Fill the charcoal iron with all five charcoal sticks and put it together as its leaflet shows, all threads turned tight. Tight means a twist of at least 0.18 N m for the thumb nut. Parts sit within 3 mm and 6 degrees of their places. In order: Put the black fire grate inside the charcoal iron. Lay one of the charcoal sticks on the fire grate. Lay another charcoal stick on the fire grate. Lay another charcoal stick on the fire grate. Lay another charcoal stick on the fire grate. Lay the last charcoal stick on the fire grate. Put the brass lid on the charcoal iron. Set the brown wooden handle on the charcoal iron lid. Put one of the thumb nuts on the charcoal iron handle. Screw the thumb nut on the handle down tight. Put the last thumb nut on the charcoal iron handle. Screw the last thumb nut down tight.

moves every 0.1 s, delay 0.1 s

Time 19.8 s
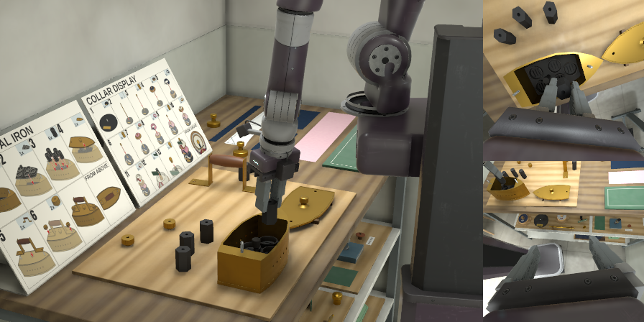C522 R639638666432573509514501599094e672530640 L512668609490599513581500559027e534544602

Le501502498
hold
hold
L500504499
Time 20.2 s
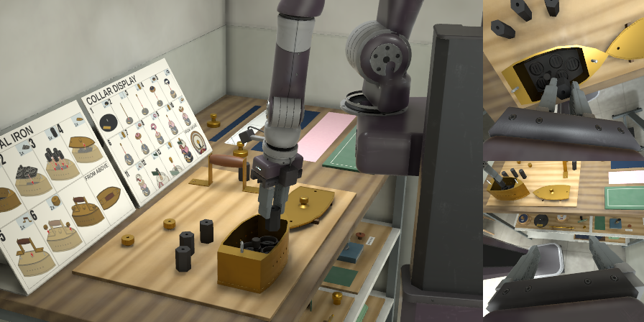C522 R639638666432573509514501599094e672529641 L513670607490599512581501559027e534545601

L500509499
L499516499
L499522499500499500500
L500523499
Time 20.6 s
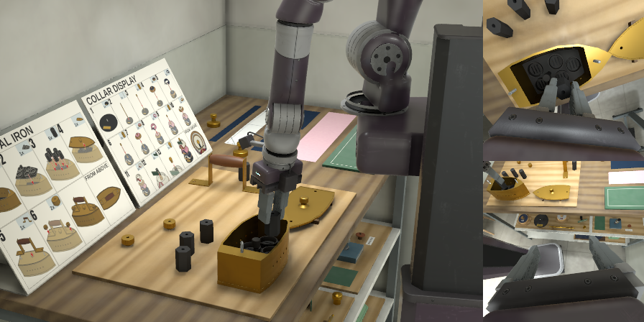C522 R639638666432573509514501599094e672529641 L513674606491599512581500559027e532549601

L500521499
L501515499
L501510499
L501506500
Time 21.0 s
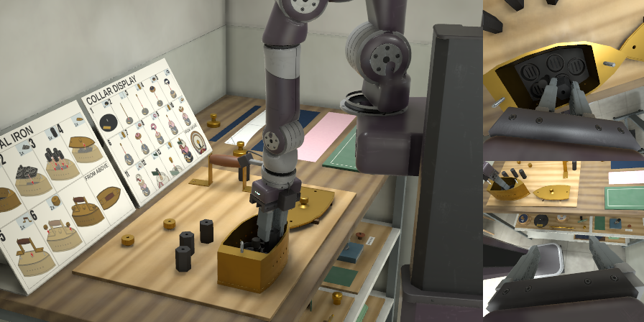C522 R639638666432573509514501599094e672529641 L513683606491599512580500560027e525557600

L500503500
L500501500
hold
hold
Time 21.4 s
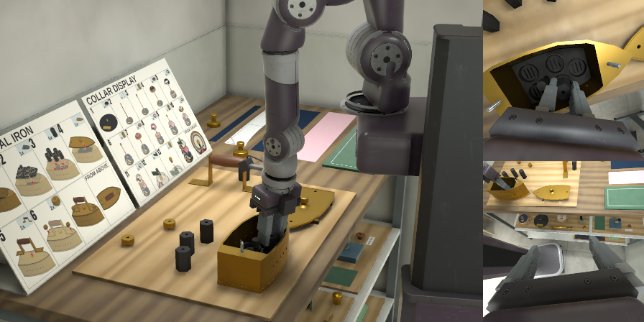C522 R639638666432573509514501599094e672529641 L513685606490599512580500560027e523559600

L501499499500500500510
L501499499500500500505
hold
L500500500
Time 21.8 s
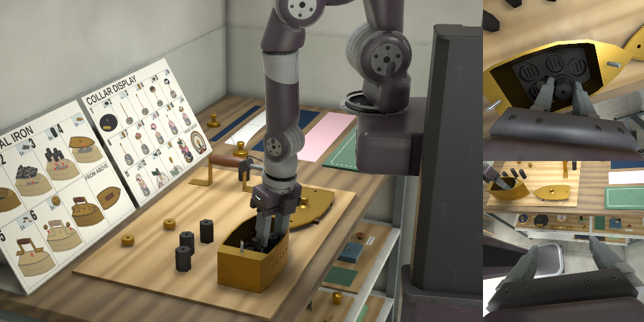C522 R639638666432573509514501599094e672529641 L513685606490599512580500560032e523559600

L500498500
L500491500
Re500500499 L499483501e496484500
L489476506501503500500
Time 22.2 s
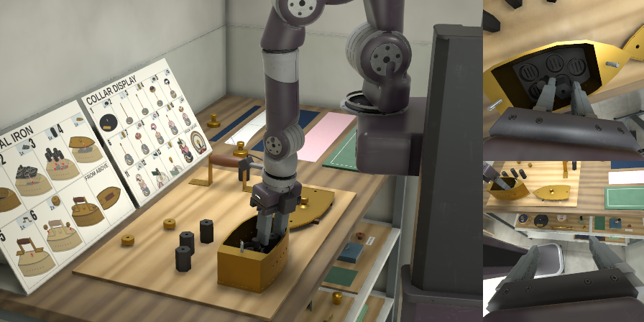C522 R639638666432573509514501599094e672529641 L513684606490599512580500560032e524558600

L477473513502507500500
L463479520504512501500
L454488525506517501500
L451497528506520502500
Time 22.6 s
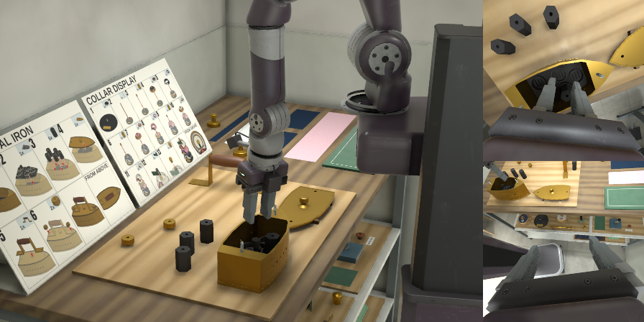C522 R639638666432573509514501599094e672530641 L503674612491598516586500552032e515548603

L453503529507520503500
L462510526506516503500
L473516521505512502500
L484516514503507502500
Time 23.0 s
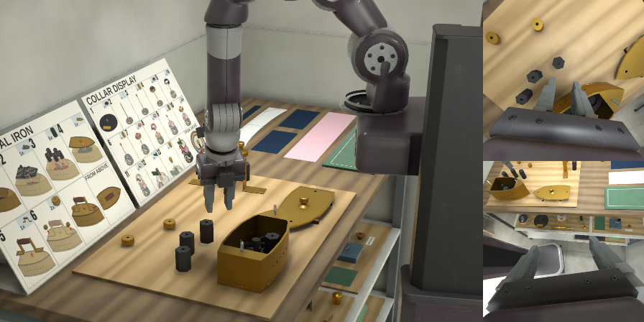C522 R638638666432573509514501599094e672530641 L484675624494596526597499526032e498551608

L493513508
L498506503
hold
L500499500
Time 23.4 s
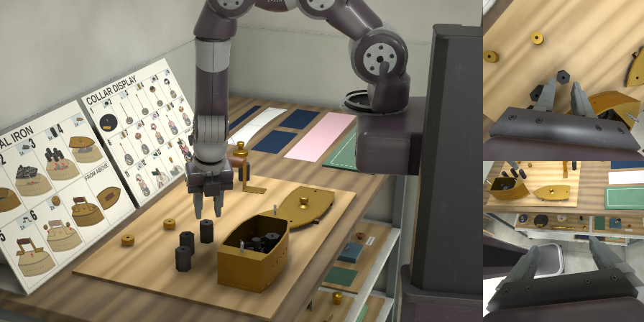C522 R639638666432573509514501599094e672530641 L480681628495596529598500520032e494557610

hold
hold
hold
L500505501500501500518
L500511502
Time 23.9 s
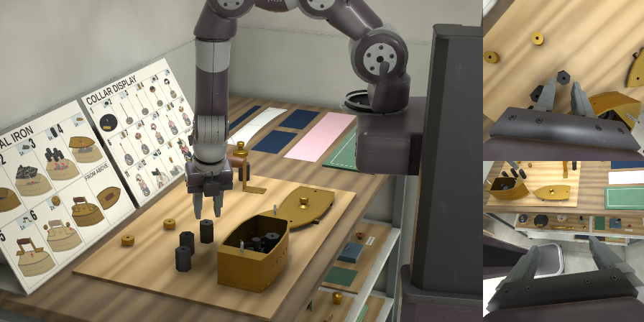C522 R639638666432573509514501599094e672530641 L479681628494596529598500520032e494557610

L500516504
L500518505
L500515504
L500509503
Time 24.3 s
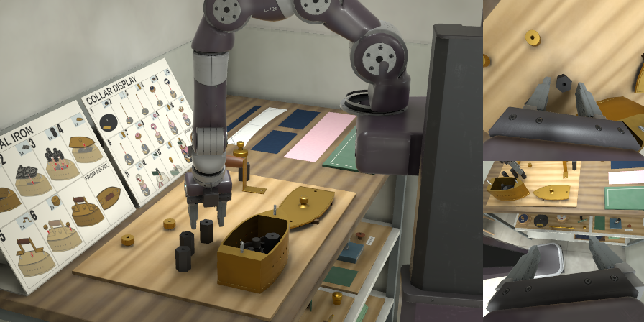C522 R639638666432573509514501599094e672530641 L479689630495596529598500519050e493564612

L501504501
hold
hold
hold
L500499499500500500472
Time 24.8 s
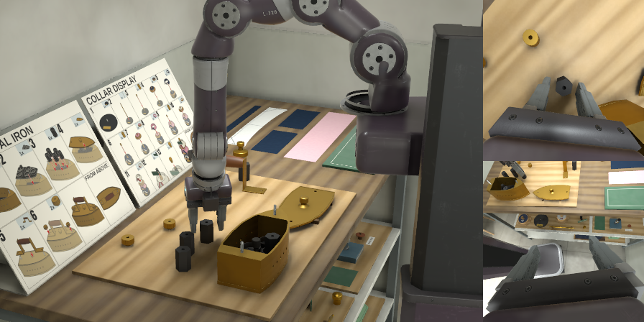C522 R639638666432573509514501599094e672530641 L479690631495596529598500519050e493567613

hold
hold
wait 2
L501499500500500500494
L501495500
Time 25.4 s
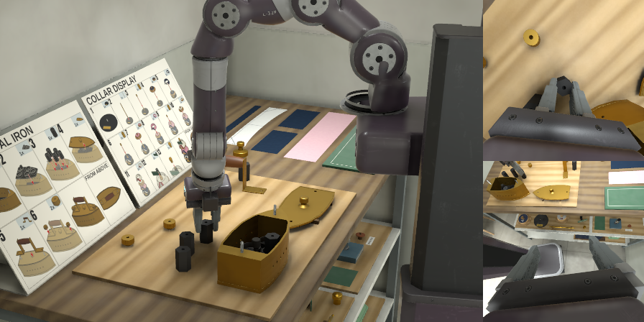C522 R639638666432573509514501599094e672530641 L479690631495596529598500519027e492567613

L501488500
L503477498500497500500
L508465494500491500500
L515460487500485500500
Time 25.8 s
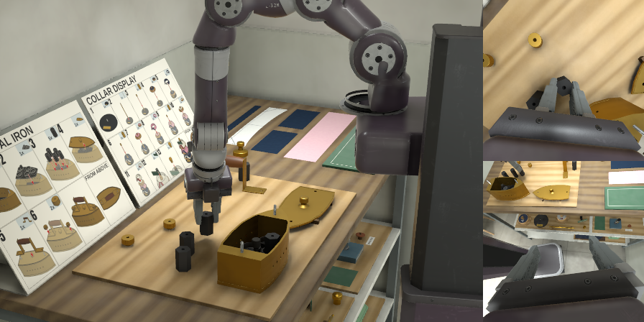C522 R638638666433573509514501599094e672530641 L479683630493596528597500523027e494562613

L525462479500480500500
L533471473500477500500
L538480469500475499500e534479480
L537489469500478499500e528488480
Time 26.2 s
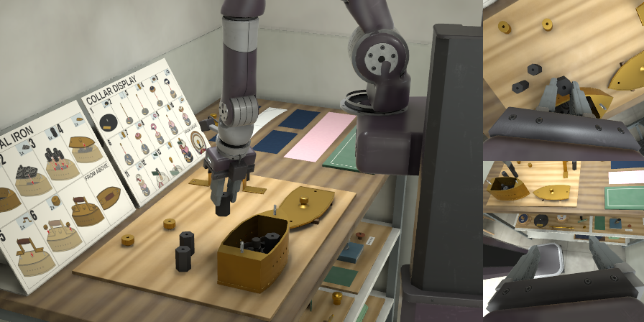C522 R639638666432573509514501599094e672530641 L490669621484595525586501551027e507546607

L532497472500483499500e522496481
Re501499503 L524503479499489499500e515502486
L514507488499495500500
L506507495
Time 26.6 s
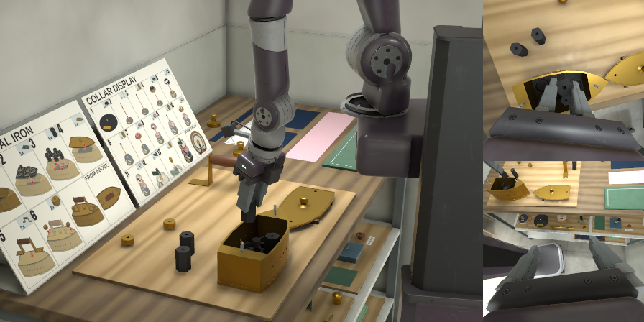C522 R639638666432573509514501599094e672530640 L502668610480595522572500569027e517544599

L503503498
hold
hold
hold
L500504499
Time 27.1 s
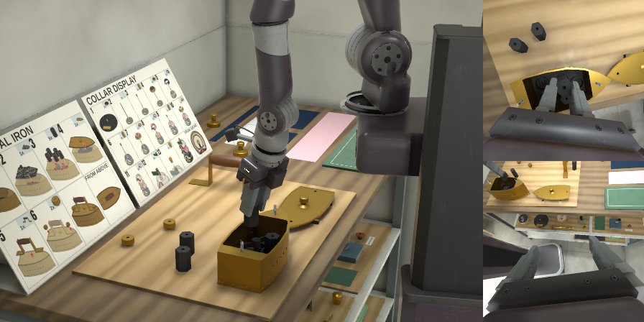C522 R639638666432573509514501599094e672529641 L503670610479596521572500569027e517545598

L501510499
L501517499500499500500
L501522500
L500523500
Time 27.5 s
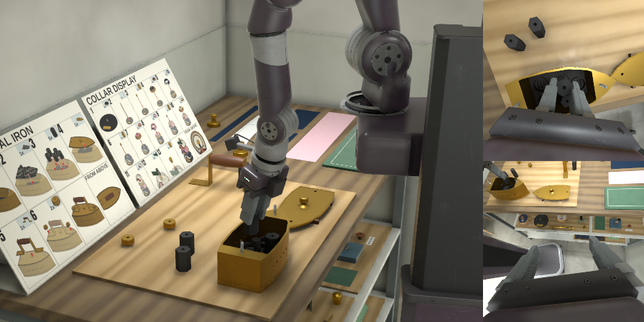C522 R639638666432573509514501599094e672529641 L503676609479596521572500570027e516550597

L500521499
L501515499
L501510500
L501506500
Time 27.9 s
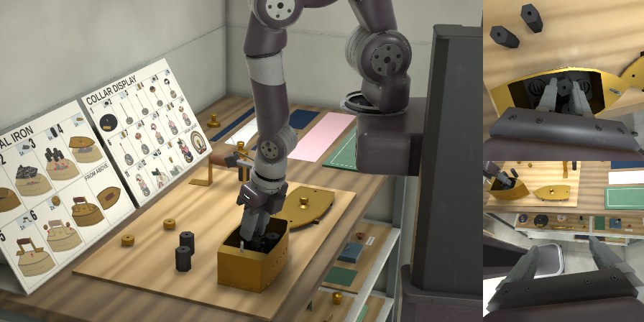C522 R639638666432573509514501599094e672529641 L503684609479596521572500570027e513559597

L501503500
hold
hold
L500499499500500500510
L500500499500500500505
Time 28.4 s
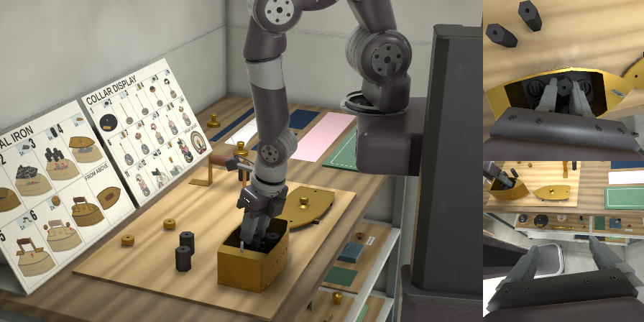C522 R639638666432573509514501599094e672529641 L503686610479596521572500570027e513561597

hold
L501499500
hold
hold
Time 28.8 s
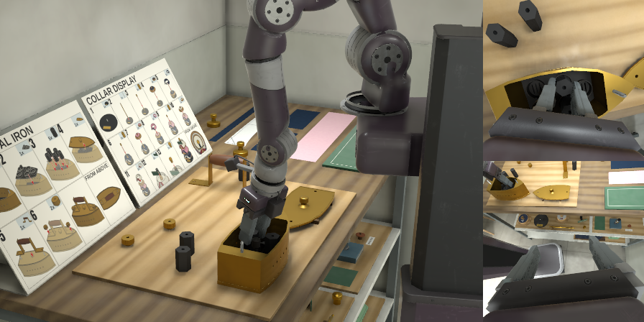C522 R639638666432573509514501599094e672529641 L503686610479596521572500570032e513561597

Le506500501
L500497499e510498501
Re501500501 L501490500e509491501
L498482499500500499500
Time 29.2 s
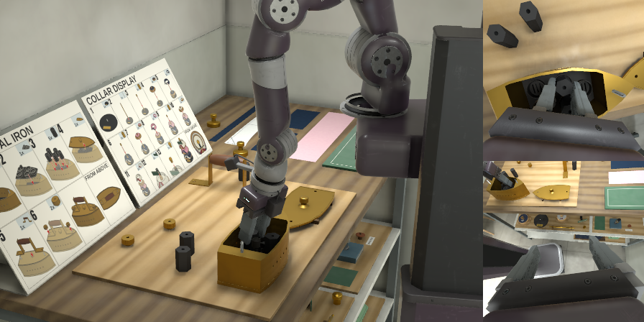C522 R639638666432573509514501599094e672530640 L503685609479596521572501570032e515561597

L487477497498502496500
L480477495497503492500
L483486496498503492500
L488496497498502494500
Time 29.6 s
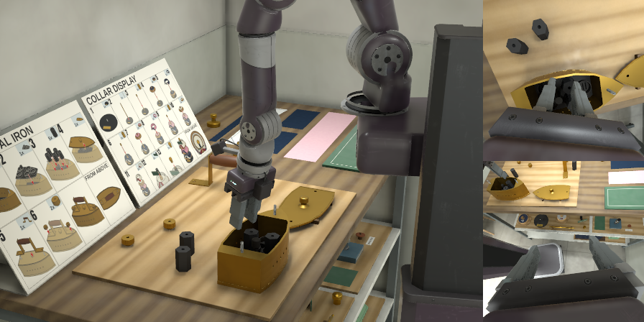C522 R639638666432573509514501599094e672529641 L497675608487597518573497568032e512551598

L490499497498502495500
L491498497498503495500
L492498498498503495500
L491499498498502495500
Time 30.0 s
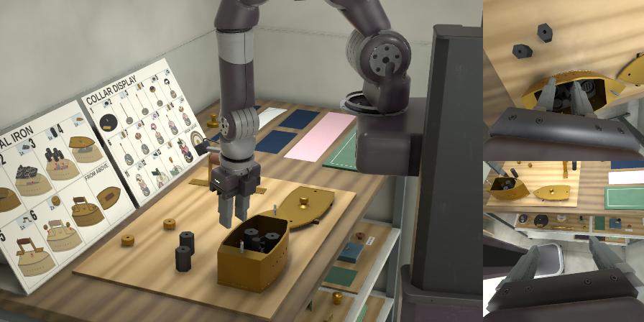C522 R639638666432573509514501599094e672529641 L493675607496599516576493565032e503549598

L491499497498502495500
L489497498499502495500
L489498498498502495500
L487500496497504497500
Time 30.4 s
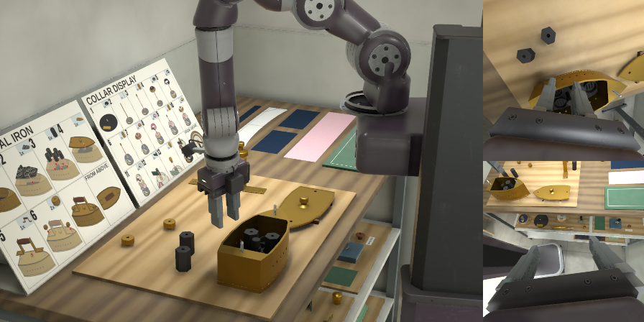C522 R639638666432573509514501599094e672529641 L489675607504599514577488563032e493548599

L480501494496505499500
L475500493496506501500
L473500493495506501500
L471502493495507503500
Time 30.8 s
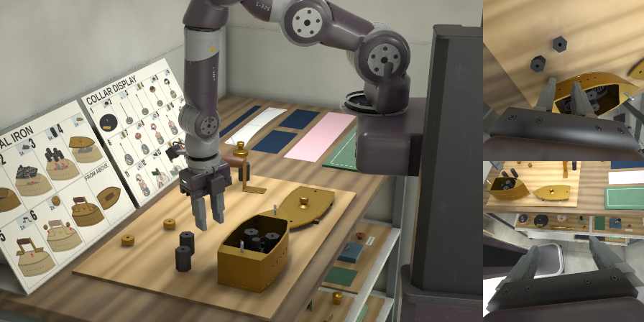C522 R639638666432573509514501599094e672529641 L480675604507599507581490557032e490550600

L467506491495507506500
L472509493496505506500
L483510496498503504500
L494508498499501502500
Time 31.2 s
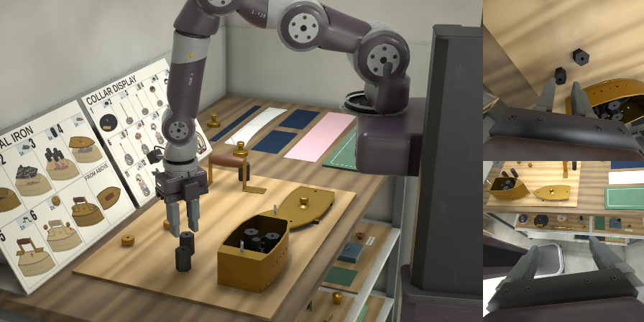C522 R638638666432573509514501599094e672529641 L468679601501600501586499551032e488554602

hold
hold
hold
L501505499500500500518
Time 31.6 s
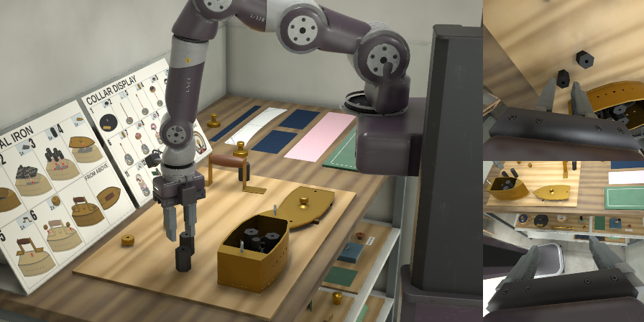C522 R639638666432573509514501599094e672529641 L467680601500600500586500550032e488557602

L501511499
L501517499
L501519500500500501500
L501515500
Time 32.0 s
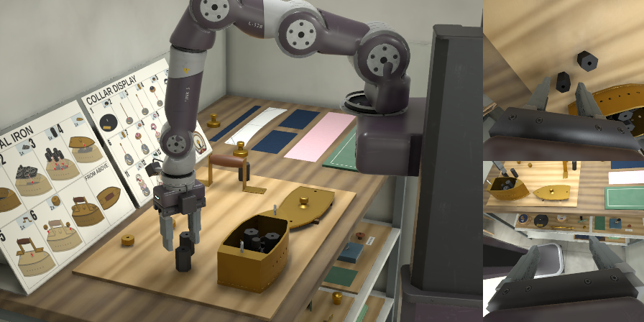C522 R639638666432573509514501599094e672529641 L467686601501600500586500550050e486561602

L501509500
L501504499
hold
hold
